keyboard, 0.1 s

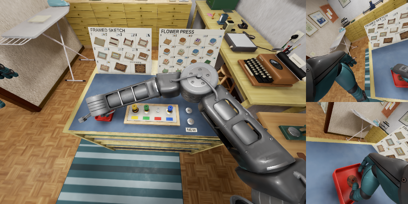R -277 529 273, 0 100 0, -57 0 82, 22, tips 17 21 106, 17 72 108, 6 44 71, -10 41 64. L -412 218 185, 0 100 0, 41 0 -91, 96, tips 15 12 123, 21 -106 124, 4 -106 125, -13 -107 122. Base. Head -24 58. Camera 1431, 0 85 53, 100 0 0

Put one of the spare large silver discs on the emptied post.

R> d6 r11 s1 e4 x1
